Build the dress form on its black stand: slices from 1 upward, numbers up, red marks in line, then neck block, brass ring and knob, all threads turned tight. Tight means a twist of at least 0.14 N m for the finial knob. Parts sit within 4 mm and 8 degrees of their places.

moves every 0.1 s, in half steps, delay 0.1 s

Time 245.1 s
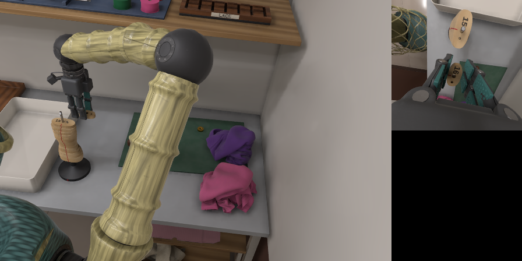C542 R418684472501600500519500598029e503586398

R486490502
hold
hold
hold
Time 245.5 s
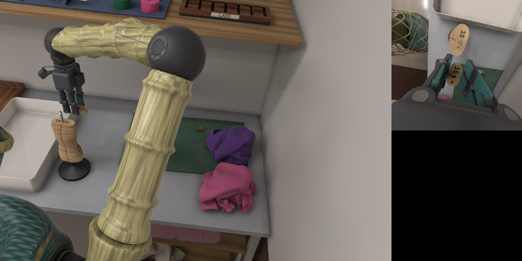C542 R414681473500600499518501598029e500585399

hold
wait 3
R494498499
R484498500
R463500504
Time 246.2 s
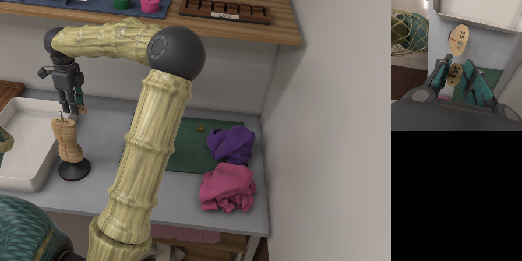C542 R413681473500600499518501598029e500585399

R445500506
R437502505
R437502505
R455504503e466504516
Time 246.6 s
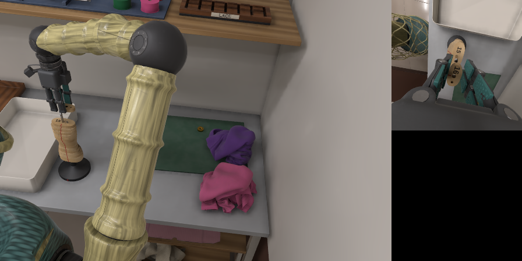C542 R401681474501600499518501598029e491585402

R476506501e485506510
R492510501e495504507
R498514500e497504506
R500516500e499504506
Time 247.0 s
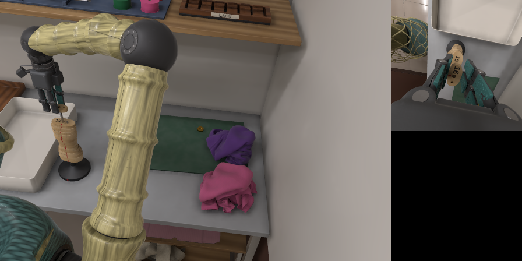C542 R396683474500600499518501598029e486586405

R500514500e500504504
R500510500e498502504
R500508498e498502502
Re500500502
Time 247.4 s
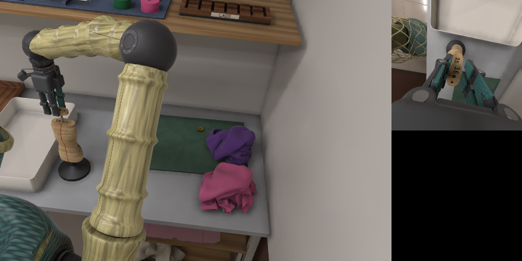C542 R396686474500600499518501598029e485587406

hold
R500500500
hold
hold
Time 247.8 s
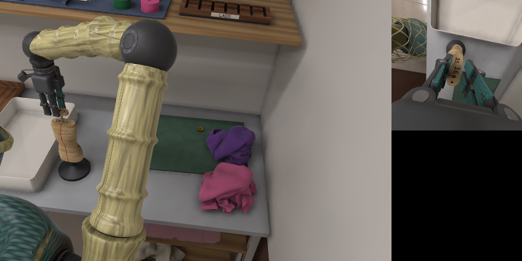C542 R396687474500600499518500598029e486587406

hold
R500502500
R500508500
R500520500
R500530500
R500532500
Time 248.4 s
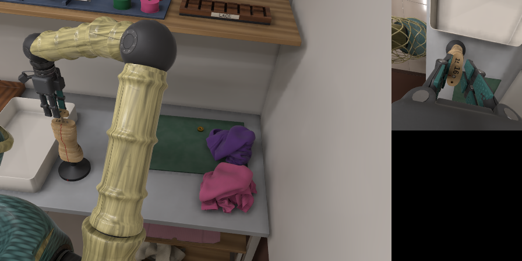C542 R396689474500600499518501598029e485587407

R500530500
R500524500
R500518500
R500510500
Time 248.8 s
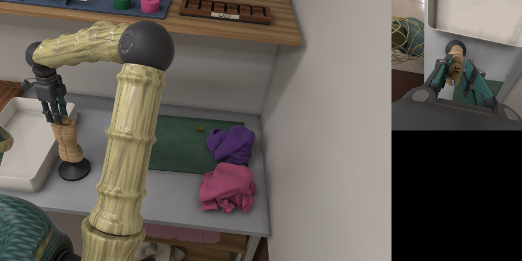C542 R396695475500600499518501598029e484588409

R500506498
hold
hold
hold
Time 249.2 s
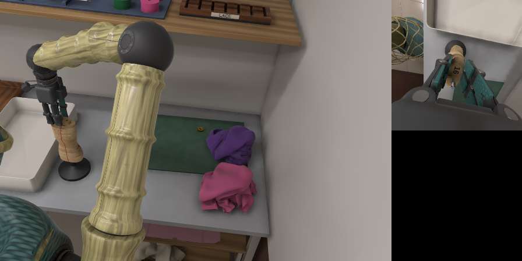C542 R397697474501600500518500598029e484589409

R498504500500502500512
hold
hold
R500500500
hold
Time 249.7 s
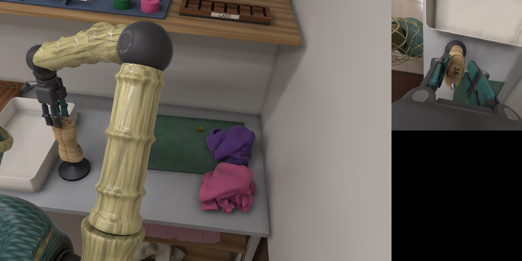C542 R396697475501600500519500598041e483589409

hold
R502498498
R508496497
R527492495e529500493
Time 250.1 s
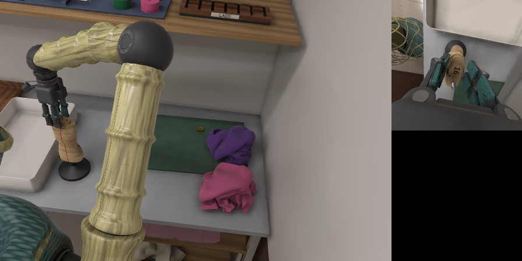C542 R397697474501600500519500598041e484589409

R551488492
R578488491
R600490491
R616494493500510500500e587498458
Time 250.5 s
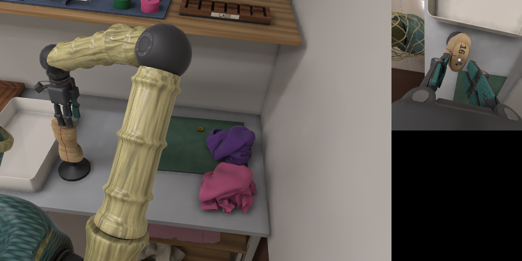C542 R410695472500600500519500598041e493588405

R621502496500526500500e580498455
R623512498500548500500e560490451
R619516501498570498500e536480448
R618520503498588498500e520476448
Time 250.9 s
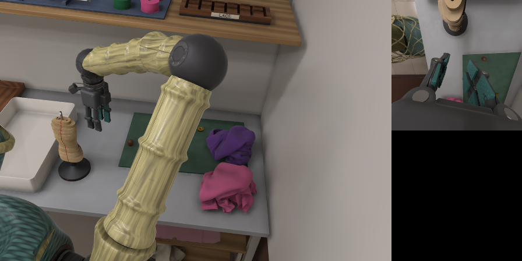C542 R437696472499600500545500589041e510586394

R618524503500594498500e507474453
R620528506500598498500e499474460
R618530507500598498500
R616534509498596498500
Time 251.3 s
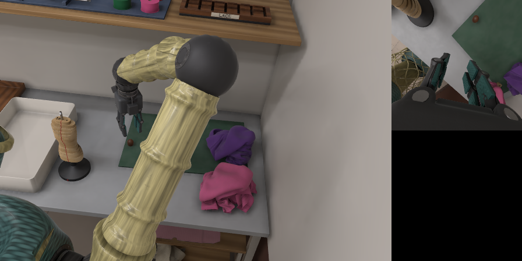C542 R463702472499600500593501538041e514582384

R618536509498598498500
R616538509500596498500e478490497
R615540511500598498500e477496507
R615542511500598498500e474500519
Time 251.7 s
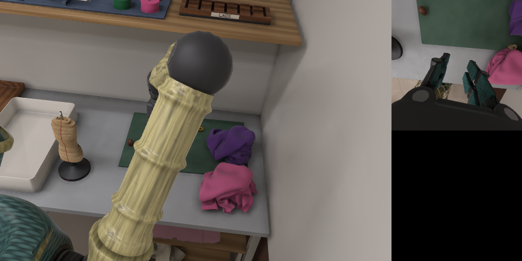C542 R489710474499600499594501465041e511579381

R611544513500596498500e475504529
R611546513500598498500e475512539
R609548513500596498500e479520546
R611552513500598498500e482526552
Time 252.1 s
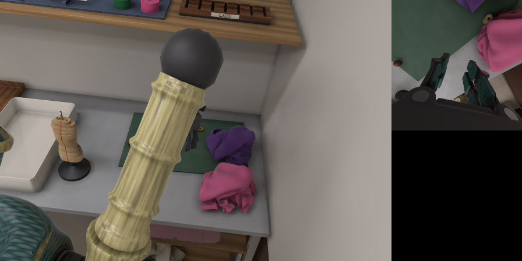C542 R514720476499600500544500410041e507580387

R609556514500596498500e487534559
R603560514500590498500e495542562
R599564511500584498500e503548563
R583562512500564498500e510548555
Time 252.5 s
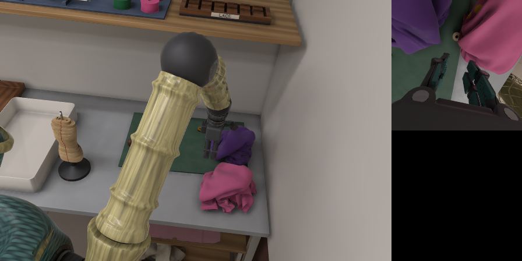C542 R538733479499600500475499403041e506588399

R561558509500540498500e517544544
R538546506500520498500e514534532
R516528504e508520517
R504514500e503508508
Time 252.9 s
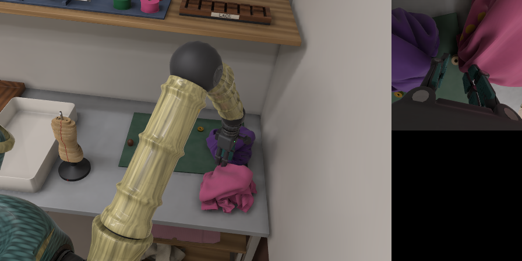C542 R550744480499600500450499414041e510598409

R498504500e500502502
hold
hold
hold
R498502500500500498494
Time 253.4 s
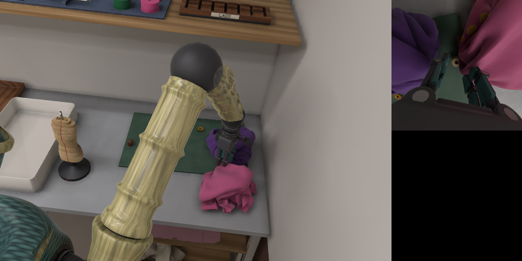C542 R550745480500600500450500413041e511599410

R498510500
R498522500500500500500
R500534500
R500540500
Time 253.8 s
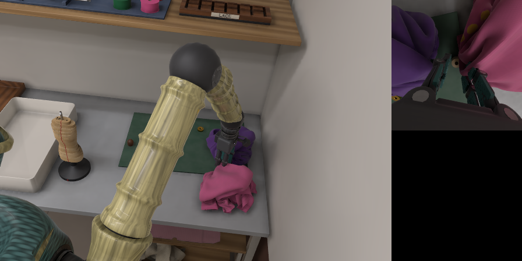C542 R550748480500600500450500413035e511600411

R498538500
R498526500
R500512500
hold
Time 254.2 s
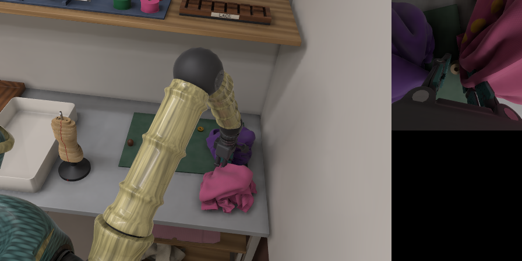C542 R550756481500600500450500413035e512605415

hold
R498500500
hold
R498500500500500500480
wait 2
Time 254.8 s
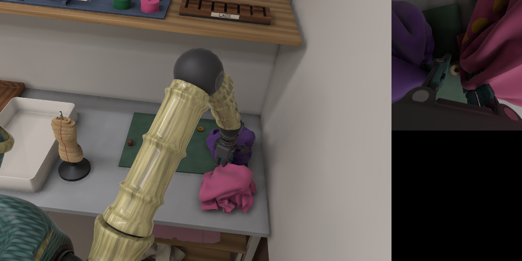C542 R550756480500600500450500413034e513605415

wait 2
R500500500500500500493
R500500500500500500504
hold
R500496500
R498490500
R496480500
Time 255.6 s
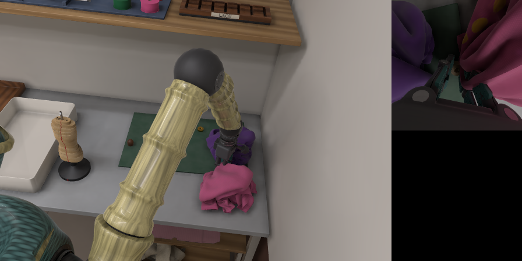C542 R550756481500600500450500413021e513605415

R488456497
R476432495500496500500
R455412493500482500500e471442454
R431404490498464500500e468434442
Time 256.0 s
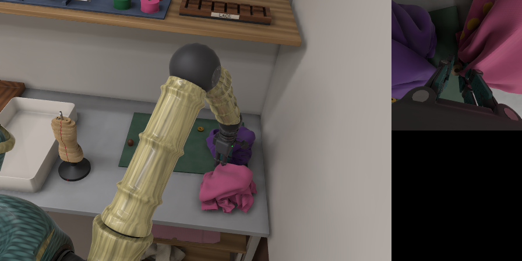C542 R548748480500600500451500413022e509599411

R415408488498440500500
R405416487498418500500
R397424486498406502500
R391428486498400502500e514462429
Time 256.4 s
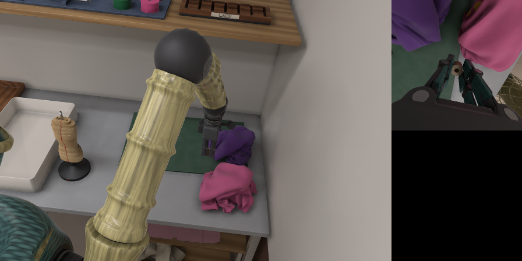C542 R530728478501600500492500400022e503585397

R389434487498400502500e521470436
R387438487500400502500e522478444
R383440489500400502500e525484455
R381444488500400502500e530492463
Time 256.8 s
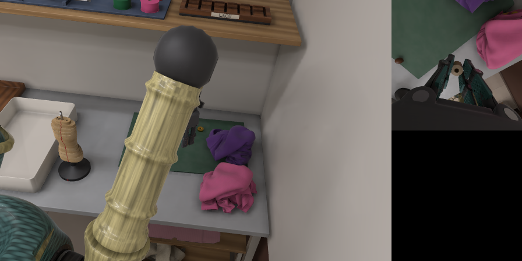C542 R506713475501600500562499421021e505578383

R383448489498400502500e531500477
R381450488498400502500e532506488
R378452490500400502500e528512499
R378454492500400502500e525516511
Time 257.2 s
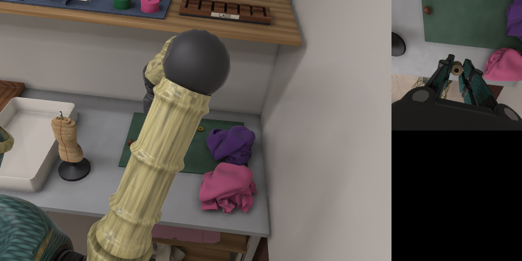C542 R480701472501600500599499486021e510576377

R376456494498400502500e519520524
R376458496498400502500e514524536
R375460498500400502500e507526545
R377460498500404502500e496526550
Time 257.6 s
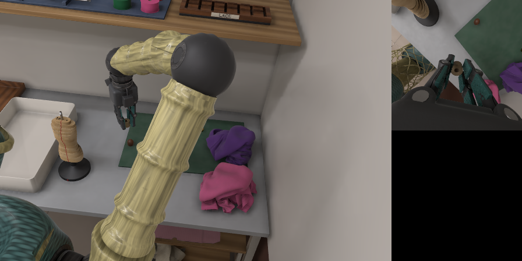C542 R454691471501600499582499558021e512580382

R377462500500412502500e482524554
R379466504500426502500e467520557
R394472508500450502500
R417480507500474502500
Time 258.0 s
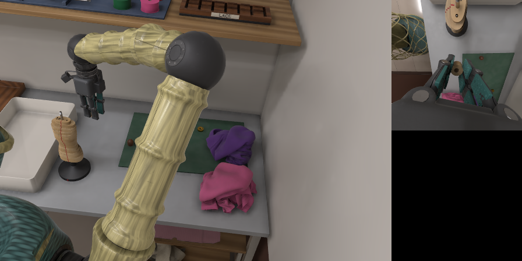C542 R428683471501600500530500595021e508584393

R447488504500490502500
R473492503
R490498503
hold
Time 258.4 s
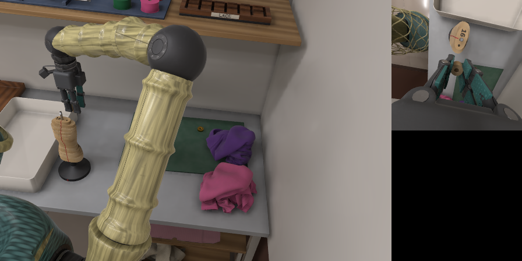C542 R415680472501600500518500598021e500584397

hold
hold
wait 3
R494500499
R488500501
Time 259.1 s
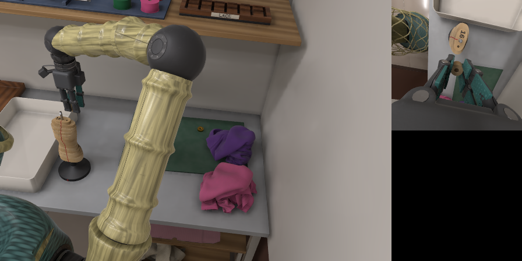C542 R414680473501600500518500598021e500584398

R472500501
R456500501
R447500502
R449500502
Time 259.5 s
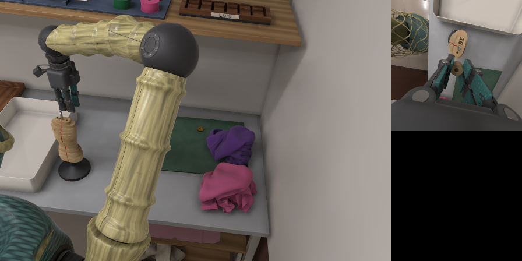C542 R409680473501600500518500598021e495584399

R468504500e480508514
R484508500e495508511
R496512500e497504508
R498514500e498502504
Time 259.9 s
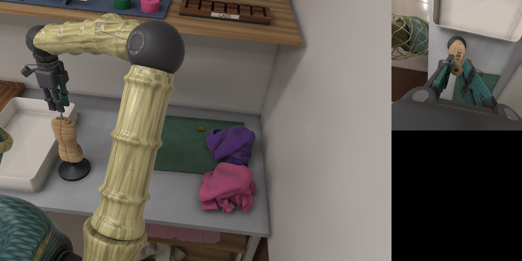C542 R401681473501600500518500598021e490585402

R498514500
R498512500
R500510500
R500508500
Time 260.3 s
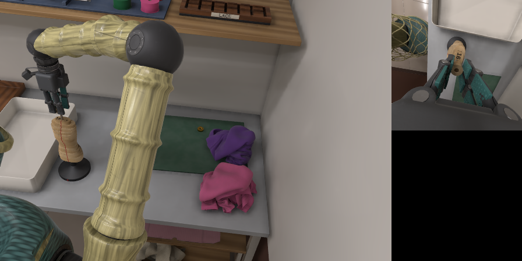C542 R401684473501600500518500598021e489585403

R500504500
hold
hold
hold
hold
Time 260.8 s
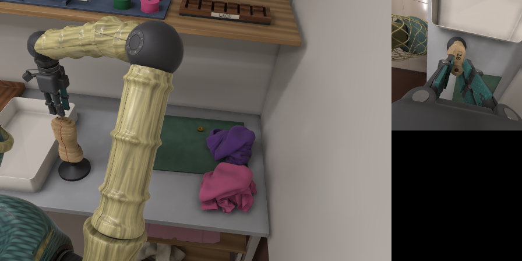C542 R401685473501600500518500598021e489586403

R500504500
R500510498
R500520498
R500528500
R498526500
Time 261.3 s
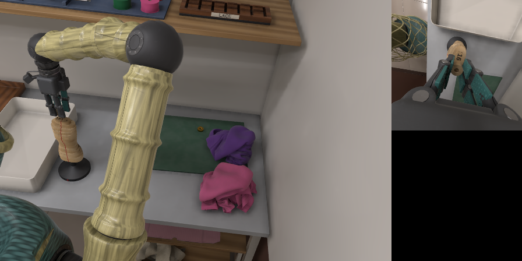C542 R401687473501600500518500598021e489586404

R498520500
R500512500
R500508500
hold
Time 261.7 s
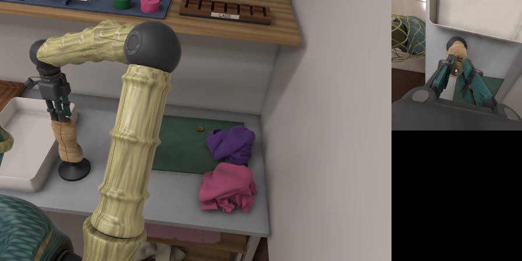C542 R401692473501600500518500598021e488587406

hold
R500502500500500500517
hold
hold
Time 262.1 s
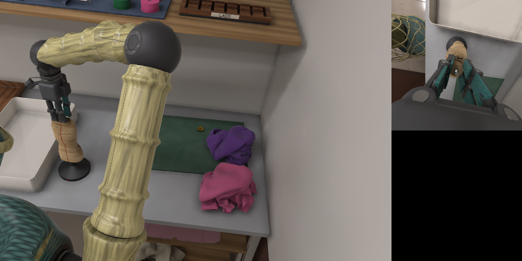C542 R401693473501600500518500598025e488587406

hold
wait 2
R502498498
R508498497
R525494495
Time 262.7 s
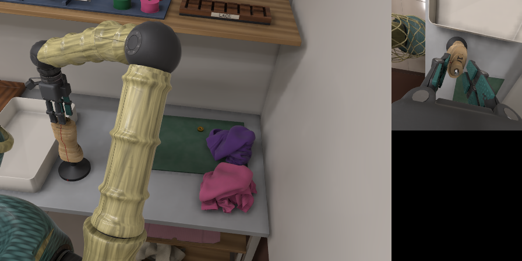C542 R401693473501600500518500598039e488587406

R547488493
R575488496e565500477
R599492501e583508475
R611500513
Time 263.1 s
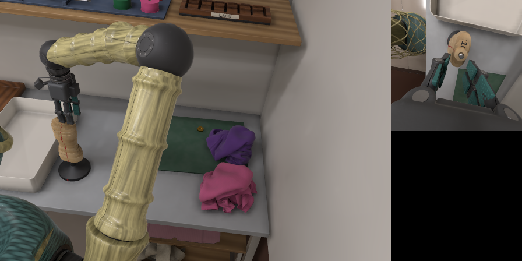C542 R411691472501600500518500598039e497586402

R614510523
R613520533
R610528541e569532498
R607534547
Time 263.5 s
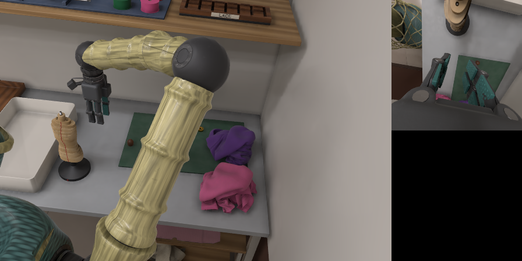C542 R436693477500600500518500598039e514590397

R603538550
R599540554
R594544555e545542515
R596548559e542546519
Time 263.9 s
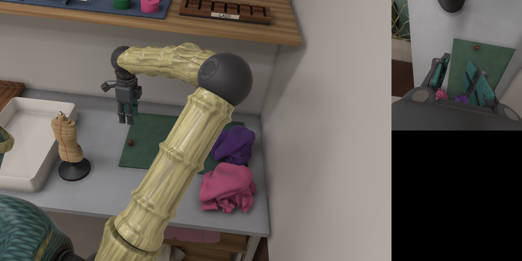C542 R459701487500600499518501598039e527598398

R594550561e536546520
R588550560
R587550562
R585552564
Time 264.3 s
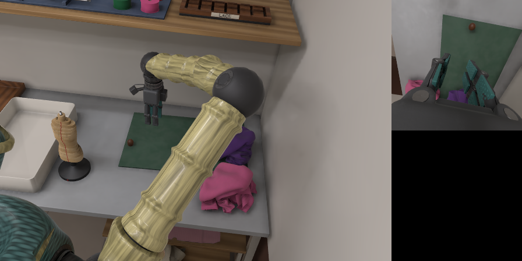C542 R480712500500600499518501598039e535609403

R585556566
R583558566e518560534
R581556568
R581558570
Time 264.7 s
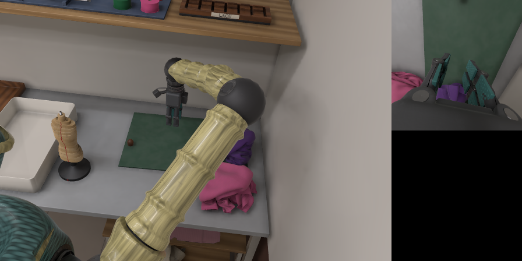C542 R499724514500600499518501598039e540621410

R576560571
R570562570
R566562570e493574545
R557558565e491572541
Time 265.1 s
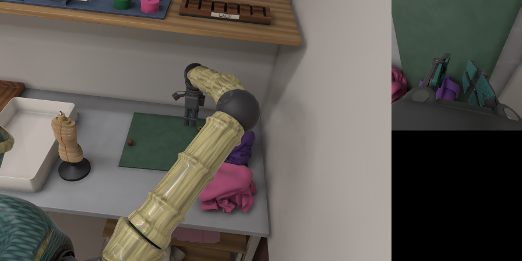C542 R517737529500600498518502598039e540636420

R542548555
R524534539
R507518523
R501506512
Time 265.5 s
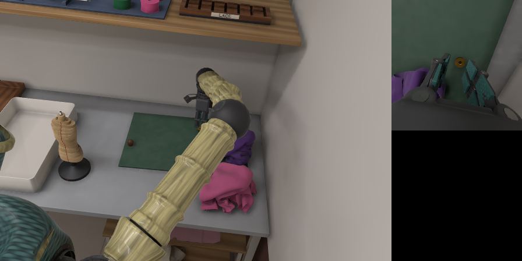C542 R528748540500600498518502598039e537649428

hold
R498500502
hold
hold
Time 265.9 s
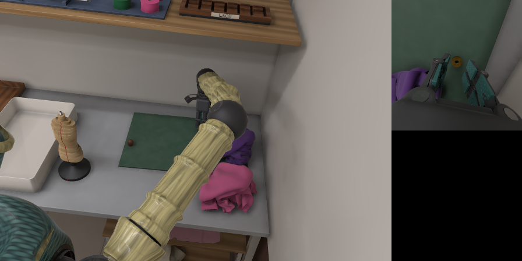C542 R528749542500600499518501598039e536651429

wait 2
R498502500
R498508500
R498518500500498500500
R500528500
R500532500
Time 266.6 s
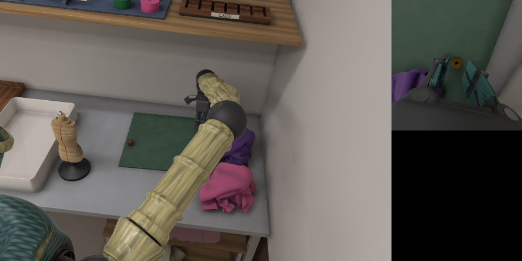C542 R528751542500600499517501598039e536652430

R498530500
R498520500
R498510500
R500502500
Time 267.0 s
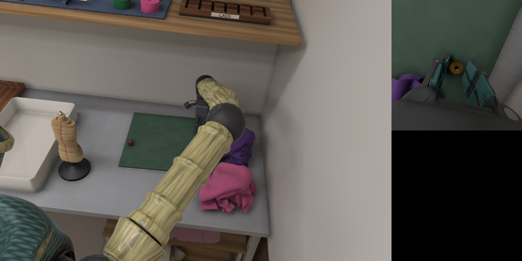C542 R528757542500600499517501599039e536655431

hold
hold
hold
R498498500500500500481
hold
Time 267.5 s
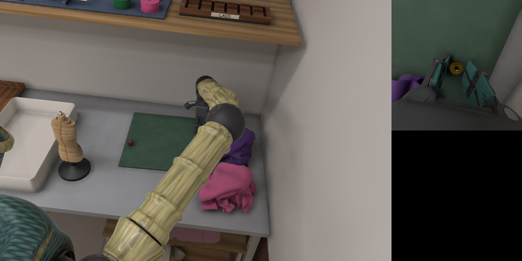C542 R528758542500600499517501599039e536655431

hold
hold
hold
R500500500500500500493
R500500500500500500504
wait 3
R498496498
R498488498
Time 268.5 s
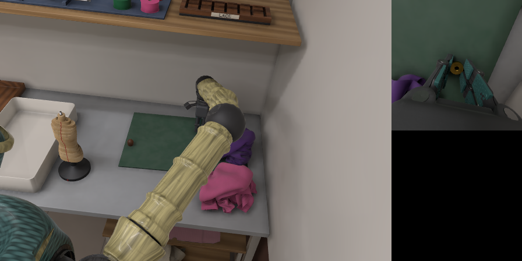C542 R528758542500600499517501599026e536655431

R491472493
R480452480e510462479
R462436461e516444468
R444428445e515428459
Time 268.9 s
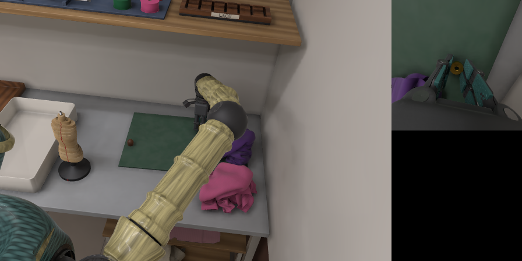C542 R526752540500600500517500599026e537650429

R429430432e511422455
R420434426e507424455
R416440424e501430458
R414444424e497434459
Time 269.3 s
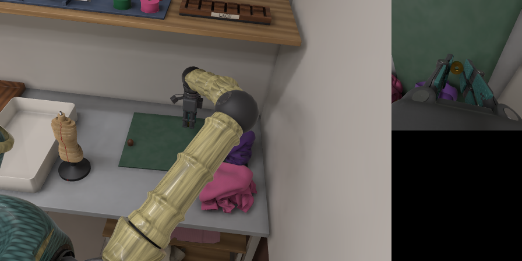C542 R511738526501600501517499599026e540633419

R412446424e492438463
R410448423e488440464
R408448425e484444468
R408450427e479446471
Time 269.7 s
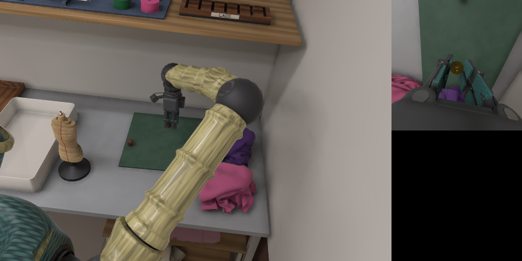C542 R492726510501600500517500598026e538619410

R405450429e475448473
R401448430e468450476
R401448434e464452478
R403448437e462452480
